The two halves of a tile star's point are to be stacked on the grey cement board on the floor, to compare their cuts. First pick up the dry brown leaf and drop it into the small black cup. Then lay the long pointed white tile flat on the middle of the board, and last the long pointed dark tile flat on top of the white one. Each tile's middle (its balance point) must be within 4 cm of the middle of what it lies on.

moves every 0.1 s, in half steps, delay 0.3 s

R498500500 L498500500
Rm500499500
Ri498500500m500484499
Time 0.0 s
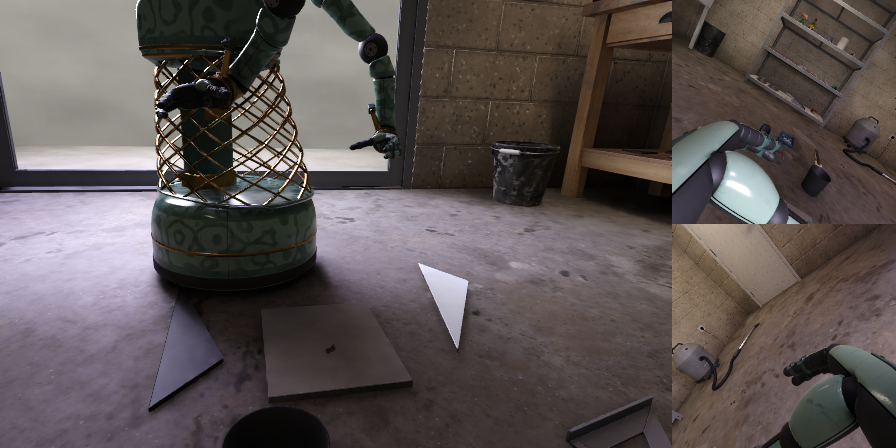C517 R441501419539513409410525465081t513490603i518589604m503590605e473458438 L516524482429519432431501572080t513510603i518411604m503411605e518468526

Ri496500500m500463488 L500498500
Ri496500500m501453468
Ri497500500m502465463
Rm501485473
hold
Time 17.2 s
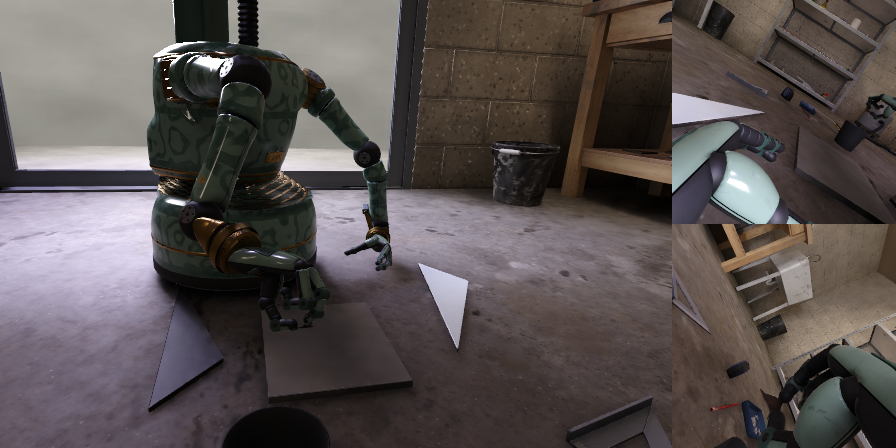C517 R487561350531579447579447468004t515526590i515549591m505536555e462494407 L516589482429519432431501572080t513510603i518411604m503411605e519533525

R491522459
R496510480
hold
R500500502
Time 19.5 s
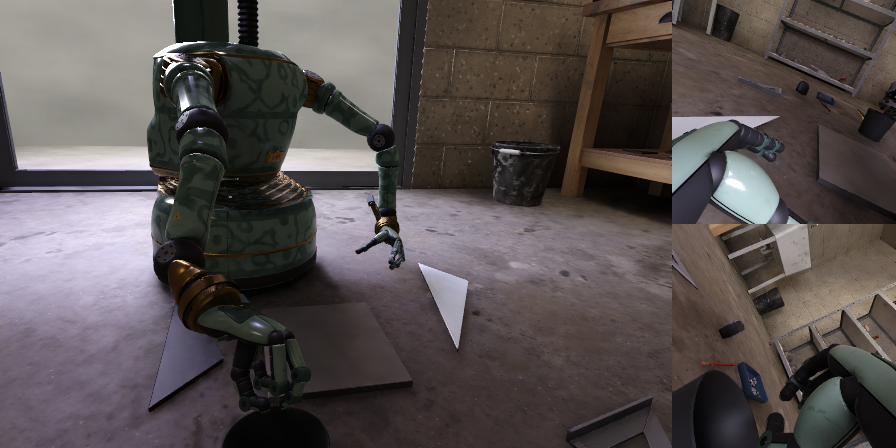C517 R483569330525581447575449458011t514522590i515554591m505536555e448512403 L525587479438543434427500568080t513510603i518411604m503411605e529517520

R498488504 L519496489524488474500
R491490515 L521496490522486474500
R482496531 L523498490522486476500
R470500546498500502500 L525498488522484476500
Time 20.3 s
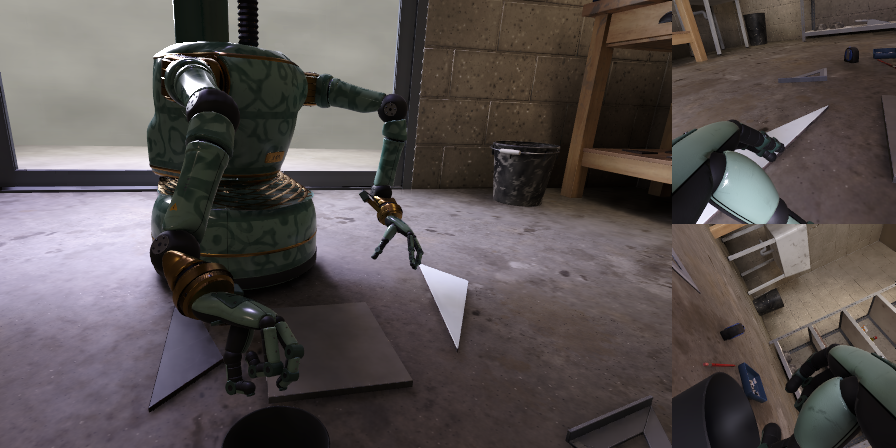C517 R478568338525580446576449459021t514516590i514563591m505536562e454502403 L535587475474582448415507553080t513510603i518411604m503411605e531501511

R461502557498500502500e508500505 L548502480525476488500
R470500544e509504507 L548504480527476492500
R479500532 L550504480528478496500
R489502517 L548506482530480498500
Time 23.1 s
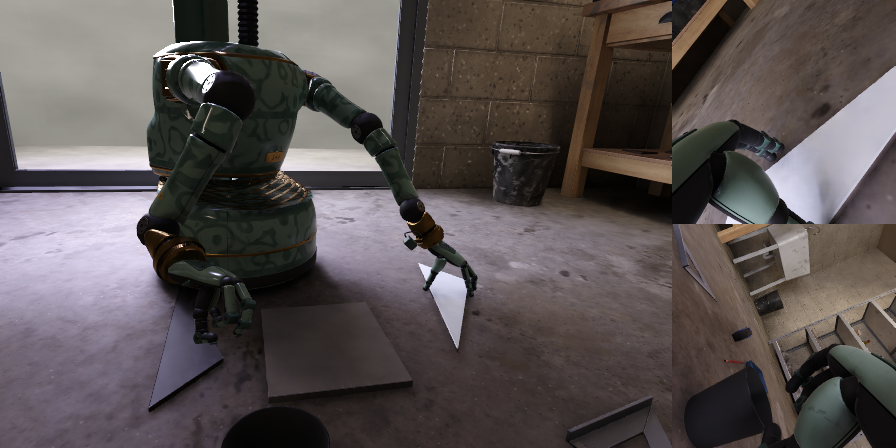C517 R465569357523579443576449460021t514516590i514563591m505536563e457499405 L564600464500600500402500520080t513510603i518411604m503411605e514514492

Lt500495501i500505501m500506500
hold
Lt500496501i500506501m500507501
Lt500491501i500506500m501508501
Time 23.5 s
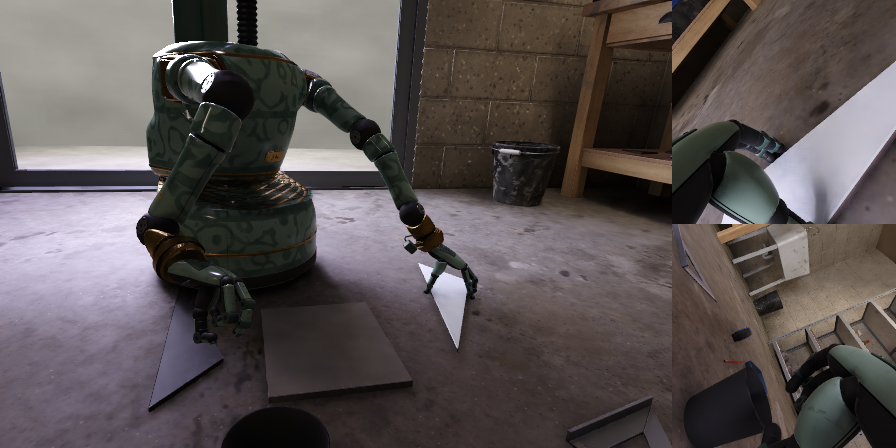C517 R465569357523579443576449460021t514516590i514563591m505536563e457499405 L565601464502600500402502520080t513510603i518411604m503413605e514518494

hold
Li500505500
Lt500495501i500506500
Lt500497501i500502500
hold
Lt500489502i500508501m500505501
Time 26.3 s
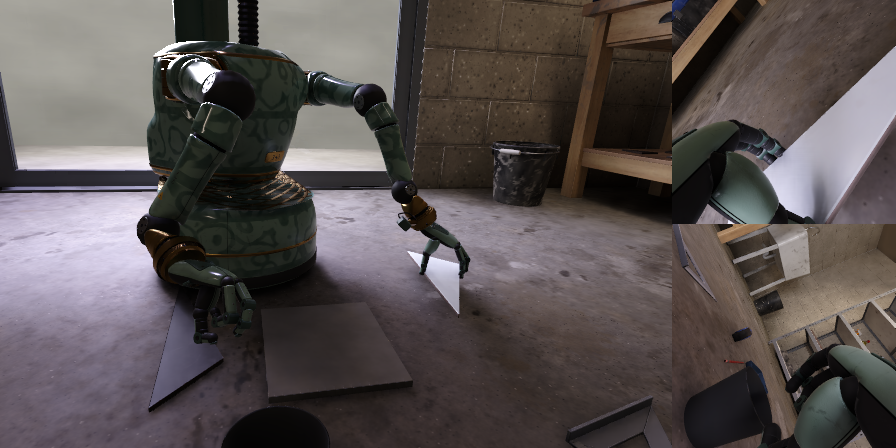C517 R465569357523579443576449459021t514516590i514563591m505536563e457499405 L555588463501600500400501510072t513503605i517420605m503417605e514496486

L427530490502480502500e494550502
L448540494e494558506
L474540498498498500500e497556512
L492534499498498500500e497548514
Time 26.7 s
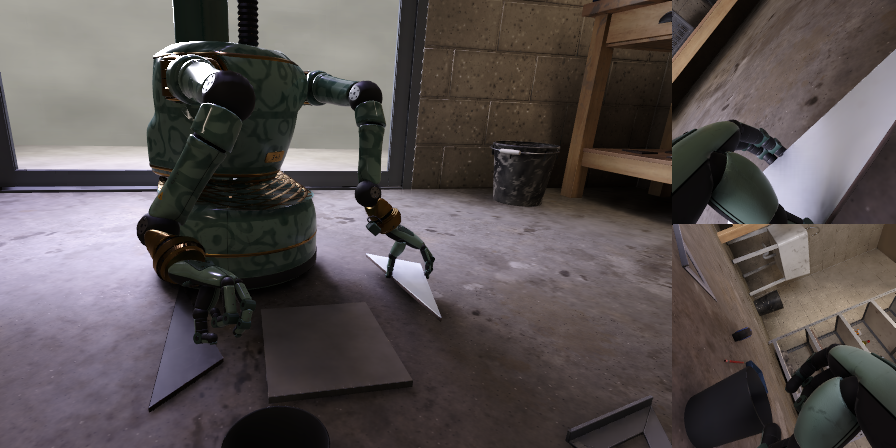C517 R465569357523579443576449459021t514516590i514563591m505536563e457499405 L535590459500600501401501488072t512503604i518420605m503417605e511501485

L500524500e497534512
L500514500t504453493e498522506
Le500512502
hold
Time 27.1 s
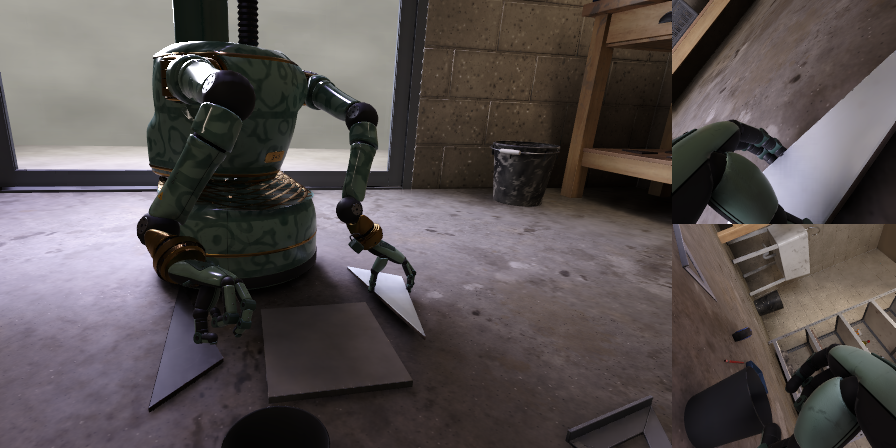C517 R465569357523579443576449460021t514516590i514563591m505536563e457499405 L530598459501600500401501485072t511503604i518420605m504417605e511510487

hold
R511502519t499496500i499505500 L500502502t503464498i499526499m500512500
R523506538500498500500t499489505i499513507 L500506502t501488501i499509501m500504500
R536510557502496502500t499486511i499518514 Lt500501500i500499500m500499500
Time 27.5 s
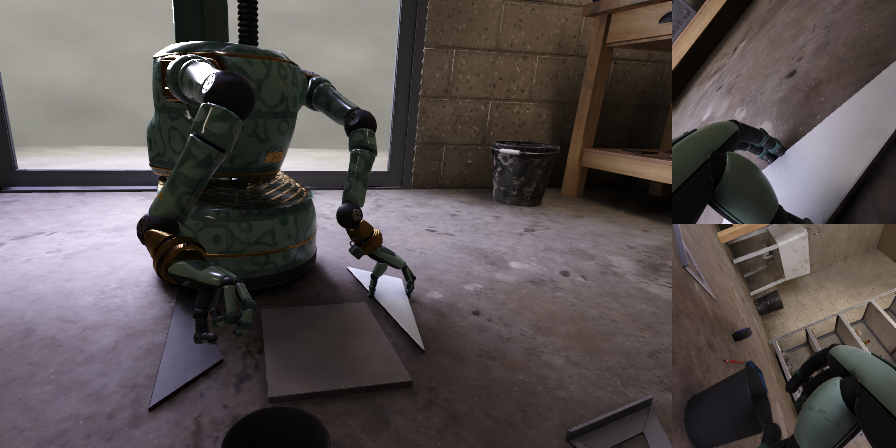C517 R465569357523579443576449460021t514516590i514563591m505536563e457499405 L530600459500600500401500485072t512503604i518420605m504417605e511512488

R547512570504492504500t500482512i500518511 Lt499502500i500498500m500498500
R552514578506486504500t500484508 L500500500t499502500i500497500m500496500
R552516582508482503500t501490503i501506500 Lt500502500i500496500m500495500
R552516582508476497500t500496500 L500496500t500503499i500493499m500494500e507504509
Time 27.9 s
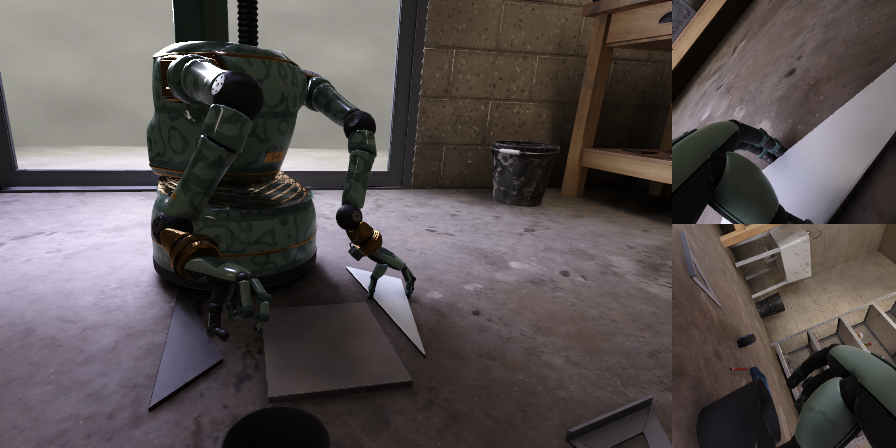C517 R471570367523580444577450460042t513504598i512580603m505536563e463499409 L530601459501600500401501485075t512506604i518419605m504416605e510513488

R552516582507474491500t500498500 L500492500t501503499m500494500e511500509
R552516582505472484500 L500484502m500498500e510490503
R552516582504472480500 L500476502e512480501
R552516582503472482500 L500466504m500501500
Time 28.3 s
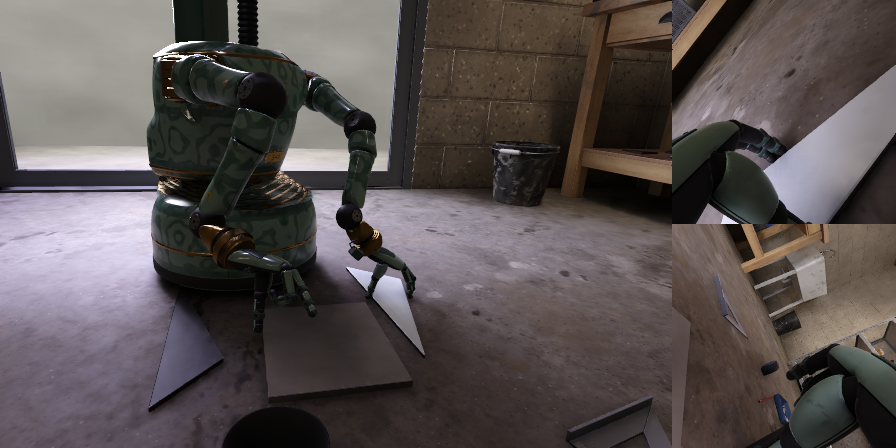C517 R481574383529582451582452468059t513491604i513589604m505536563e468499414 L530601459500600500401500485080t512508604i518414605m504412605e511513488

R552516582505472488500 L501458510500500496500
R552516582507472493500 L507452533499500488500
R552516582506474496500 L512448557497500482500
R554516583508476505500 L514452577496500474500
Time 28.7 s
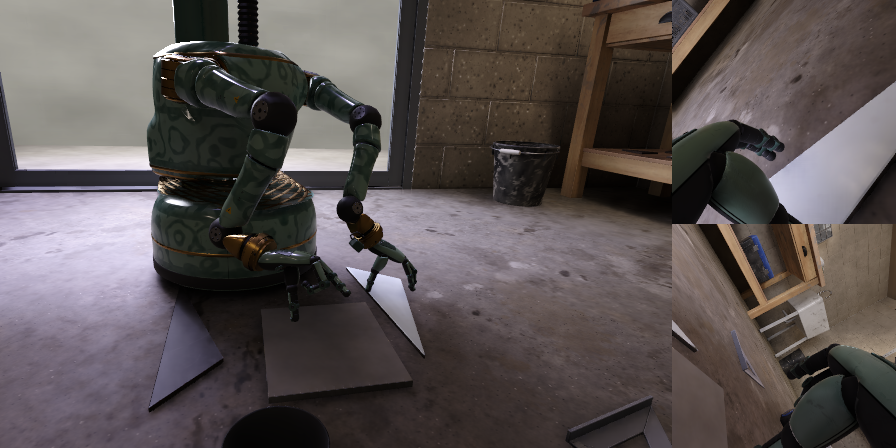C517 R495578403550579463580442485060t513490603i513589604m505536563e473507422 L530595459501600500401501485080t513510603i518411604m504410605e515506489

R554514579509478513500 L517458588495500467500
R549512570508480523500e517468517 L519464592495500467500
R543512562508482529500e510458501 L519468594497500466500
R538510555510484531500e506460496 L519470594497498466500
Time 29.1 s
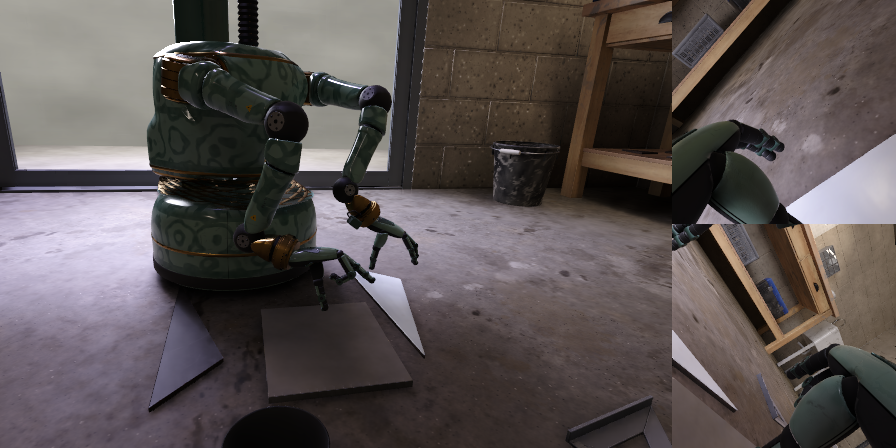C517 R505581420555580475581442496060t513490603i513589604m505536563e476509429 L533585470514599498402514485080t513510603i518411604m504410605e519498491

R536508551509486533500e502466494 L519474594495498465500e503530508
R536508547509486533500e504472500 L519476594495500465500
R536510547509488533500e504480506 L519476594497500468500e501546514
R538514551509490533500e505494510 L519478590498498476500e495538508
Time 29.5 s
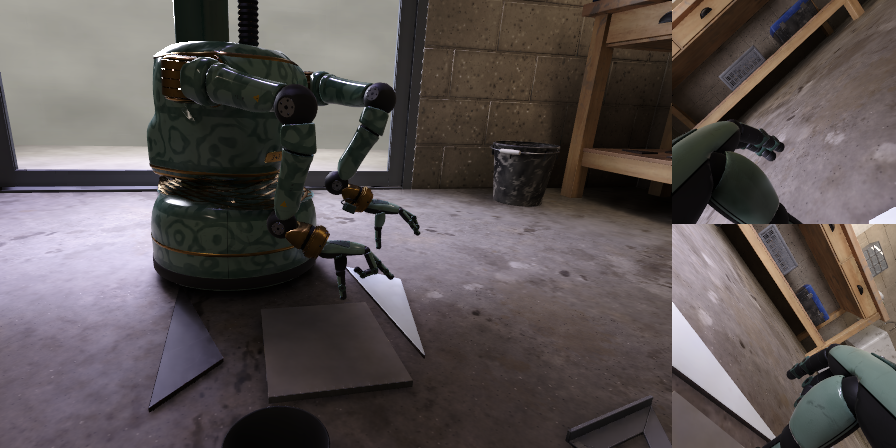C517 R515584434541590487591459505060t513490603i513589604m505536563e479501431 L538577490538592494408537484080t513510603i518411604m504410605e521498494

R540518555507490533500e507508519 L518478578499498484500e492526501
R539524559506492529500e509524533 L515482561501498490500e494518502
R539528559504496522500e508536547 L511488543e500512504
R527532544503498512500e503544538 L504494522
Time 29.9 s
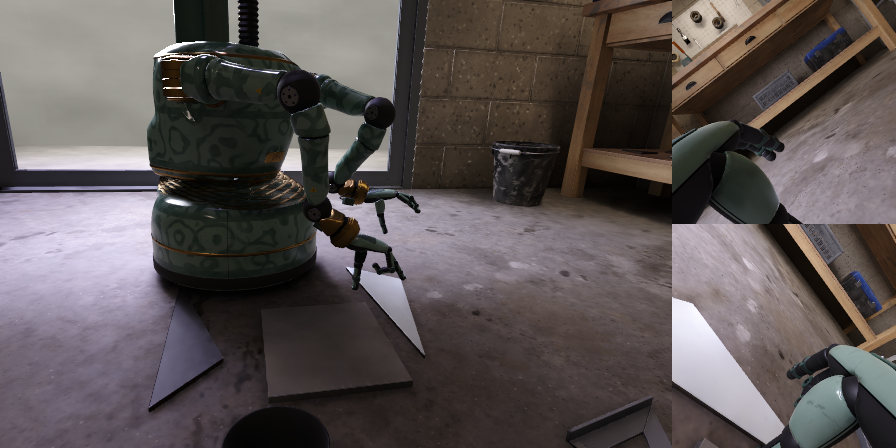C517 R523588447515599497598486512060t513490603i513589604m505536563e480497434 L543571512558581490419556482080t513510603i518411604m504410605e521507496

R512532523e496544520
R503520508502500500500e496530506
Re498512500
hold
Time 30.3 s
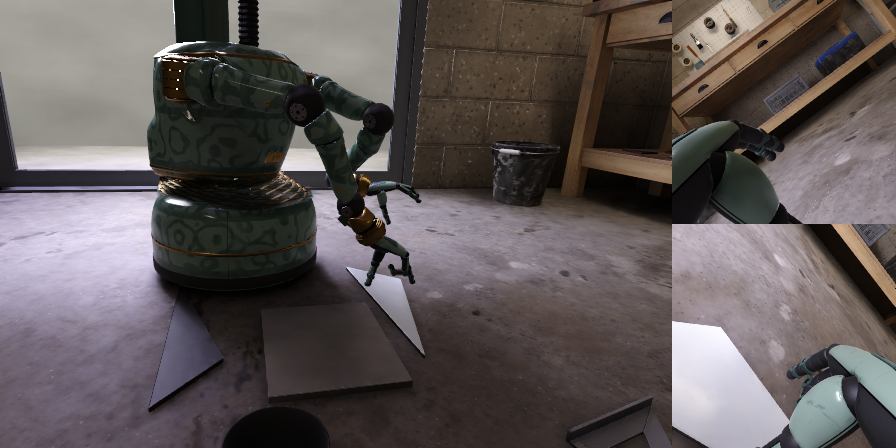C517 R530593457501600500599499515060t513490603i513589604m505536563e482503441 L545569520561579490421558482080t513510603i518411604m504410605e521508497

hold
hold
hold
R500500498
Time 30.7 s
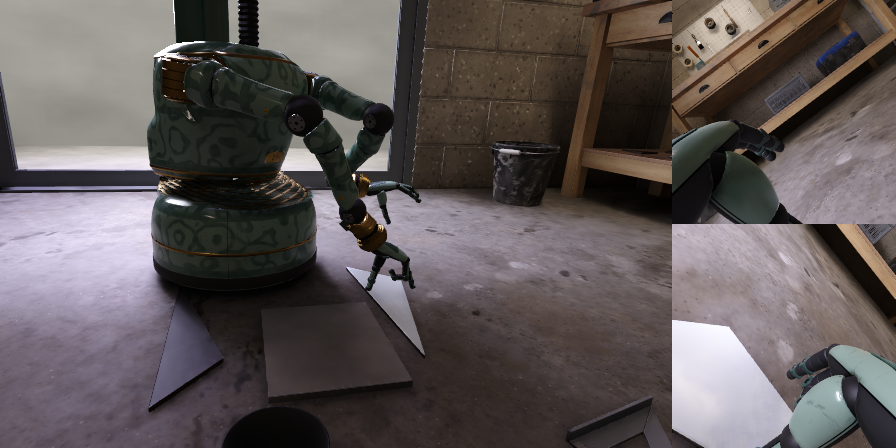C517 R530596458501600500599499515060t513490603i513589604m505536563e481506442 L545569520561579491421559482080t513510603i518411604m504410605e521508497

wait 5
Ri501500500m499501506
Ri503500500m499509525
Ri504500500m498531539
Rm499550533
Rm499538517
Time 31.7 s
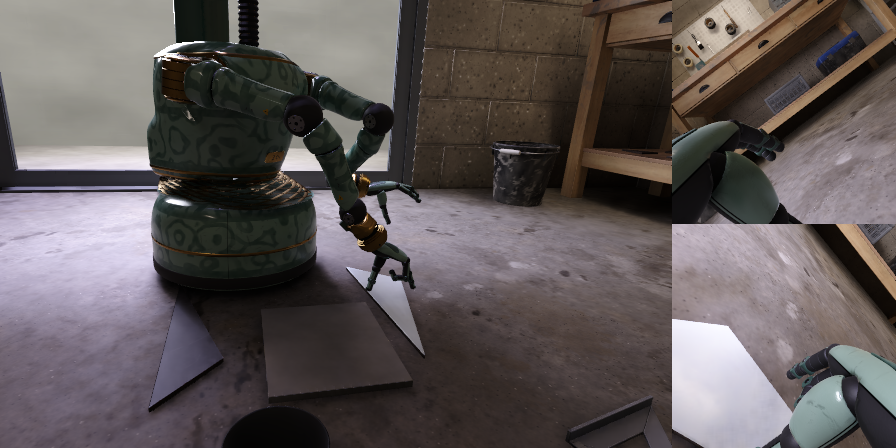C517 R530596458501600500599499515060t513490603i513589604m505536564e481506442 L545569520561579491421559482080t513510603i518411604m504410605e521508497

Rm500523502
Ri501500500m500511499
Rm500507500
hold
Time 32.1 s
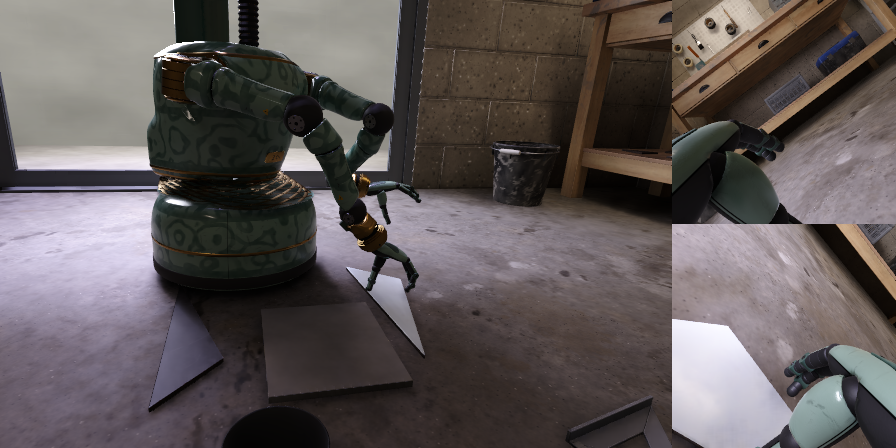C517 R530596458501600500599499515081t513490603i517589604m503579606e481506442 L545569520561579491421559482080t513510603i518411604m504410605e521508497

hold
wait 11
R495506508498500500500
R491516515e497518510
R493522513e492528501
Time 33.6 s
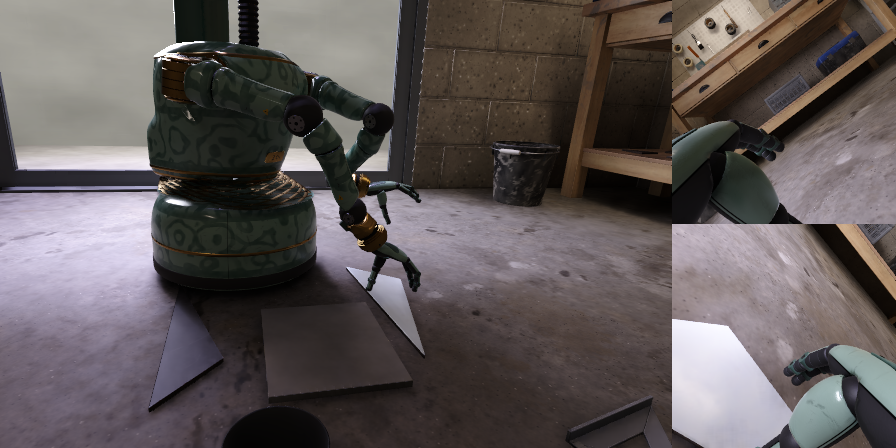C517 R530596458501600500599499515081t513490603i518589604m503590605e481506442 L545569520561579491421559482080t513510603i518411604m504410605e521508497

R498524506500502500500e490534499
R498522502
R498514502
R498510500t500508501i500493501m500496500 L500500500
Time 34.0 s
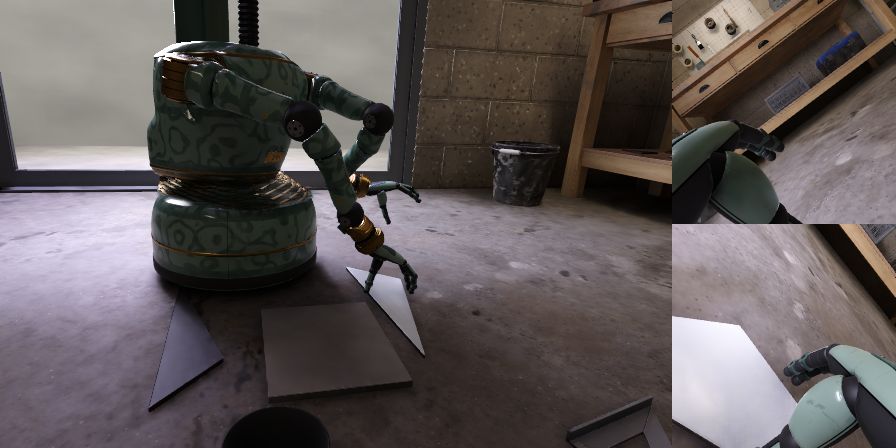C517 R529599460501600500599500514081t513490603i518589604m503590605e480509443 L545569520561579491421559482080t513510603i518411604m504410605e521508497

Rt500509501i500490501m500494500
Rt500508501m500494501
Rt500503501i500498501m500493501
Rm500492501
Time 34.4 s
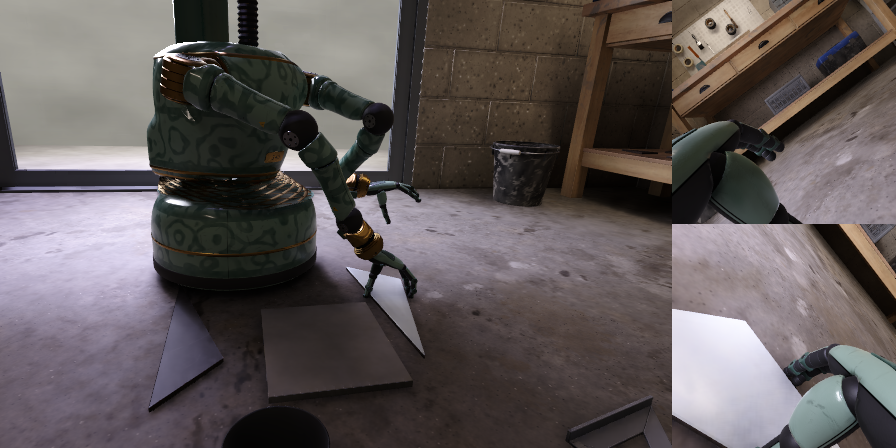C517 R530601461502600499599498514081t513491604i518587604m503589605e479513443 L545568520561579491421559482080t513510603i518411604m504410605e521508497

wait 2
Ri500499500
hold
Rt500504501m500497501
Rt500521503i499488502m500491502
Rt501538500i499477501m500485501
R494506500t502551495i499468499m500480500
R494500500m500480500
R496492500t503548494i499466498m500485500
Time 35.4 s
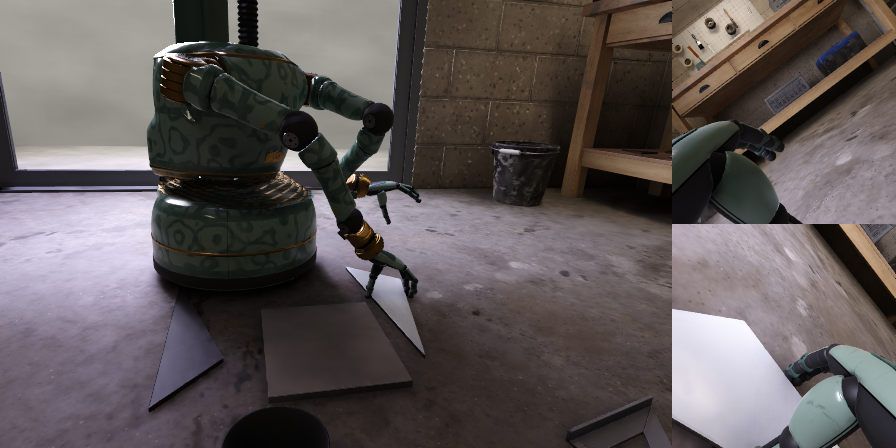C517 R530601460502600499599498514079t513493604i518582605m504588604e479513443 L545569520561579491421559482080t513510603i518411604m504410605e521508497

R496480500i499465498e503482486
R500468500m500487500
R500464500
R500464500
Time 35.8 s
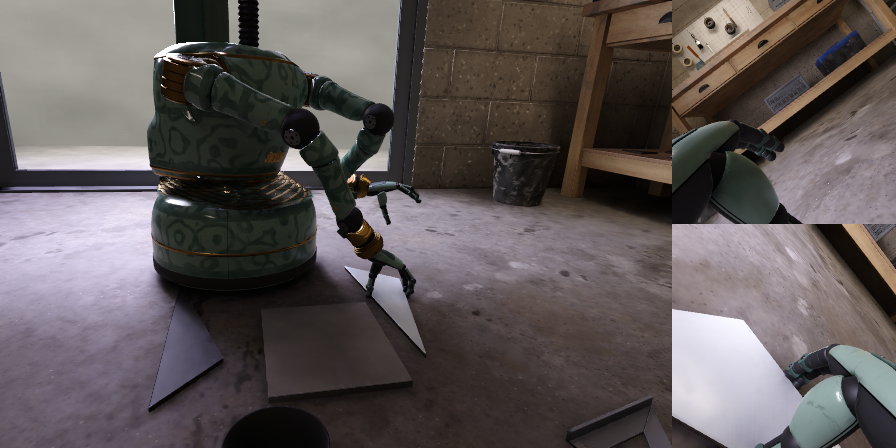C517 R529601461500600500599500514073t512496605i518583605m503581605e480512443 L545569520561579491421559482080t513510603i518411604m504410605e521508497

R500476500
R500490500
hold
hold
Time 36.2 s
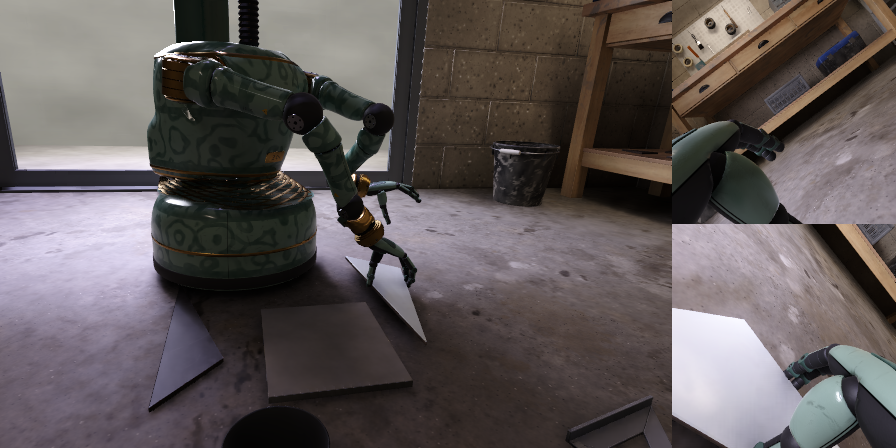C517 R529593460501600499599500514073t512496605i518583605m503581605e481504440 L545569520561579491421559482080t513510603i518411604m504410605e521508497

hold
hold
hold
hold
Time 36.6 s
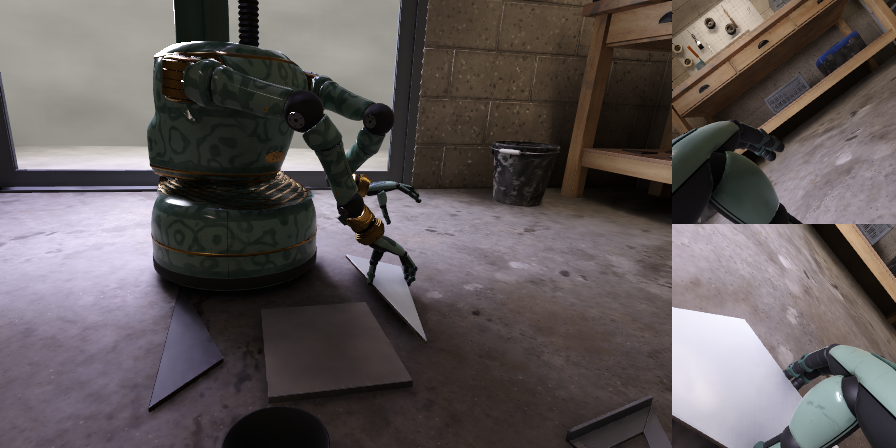C517 R529593460500600499599500514073t512496605i518583605m503581605e481504440 L545569520561579491421559482080t513510603i518411604m504410605e521508497

hold
hold
hold
hold
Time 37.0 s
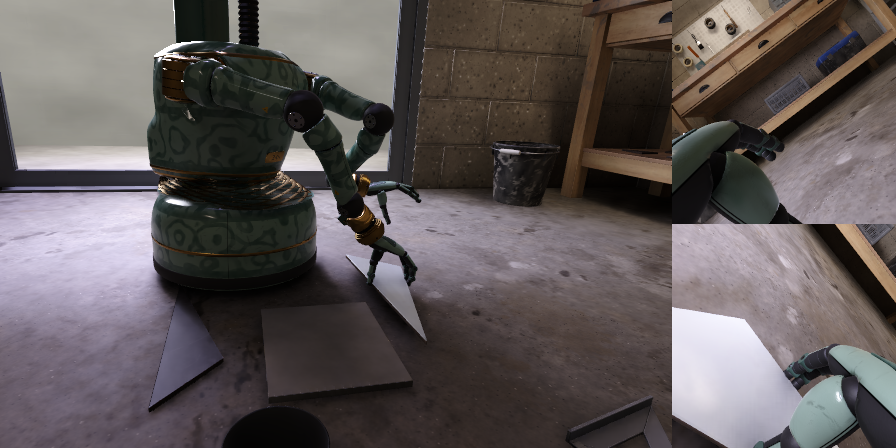C517 R529593460500600499599500514073t512496605i518583605m503581605e481504440 L545569520561579491421559482080t513510603i518411604m504410605e521508497

hold
hold
hold
hold
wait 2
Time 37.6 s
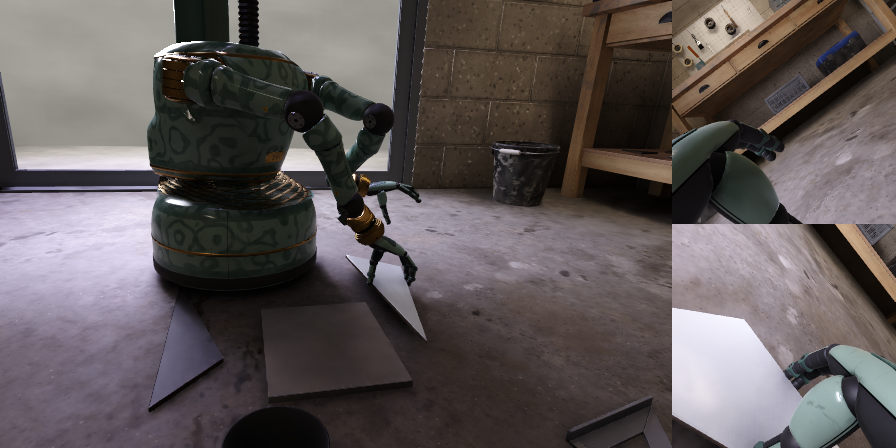C517 R529593460500600499599500514073t512496605i518583605m503581605e481504440 L545569520561579491421559482080t513510603i518411604m504410605e521508497

hold
R496484496
R491472487502500500500
R478470468
R464476449e481478436
R453482434e468486421
R448486424
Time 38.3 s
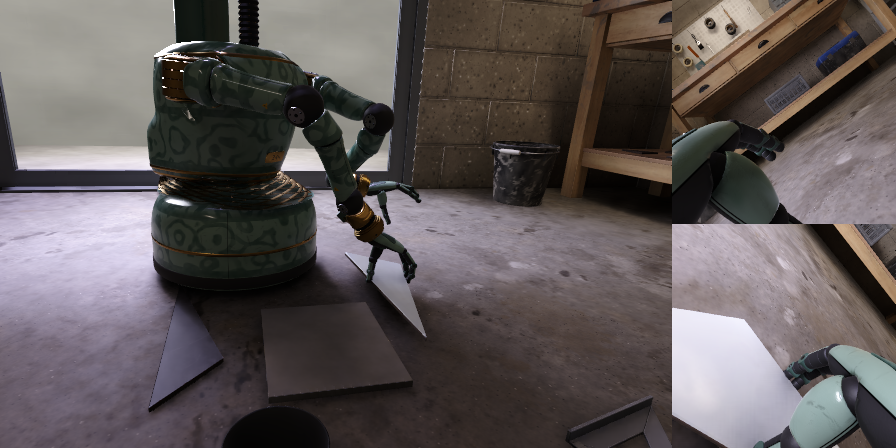C517 R528591459500600500599500514073t512496605i518583605m503581605e481501438 L545569520561579491421559482080t513510603i518411604m504410605e521508497

R444490417
R440494417500502502500
R440498417
R442500417
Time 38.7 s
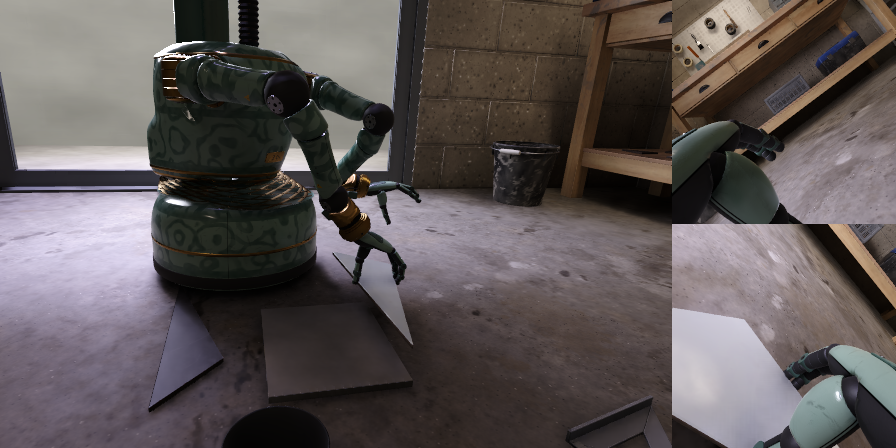C517 R519587446501600500599499514073t512496605i518583605m503581605e474497422 L545569520561579491421559482080t513510603i518411604m504410605e521508497

R442504417500502500500
R444512421t504547494i499464498
R455522434
R466532449
